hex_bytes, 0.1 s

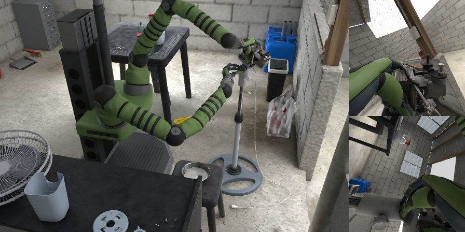R 354 856 1709, 80 3 60, -57 -29 77, 18, tips 15 25 146, 23 57 144, 6 58 143. L 418 773 1702, 38 88 29, -64 47 -60, 83, tips 15 7 143, 23 -95 143, 6 -86 143. Camera 1712, -2 56 83, 100 3 0

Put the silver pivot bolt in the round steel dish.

8007FE80B800800800D8B8008008008008008008008008008008008008008008006CF800800800800800800800800800
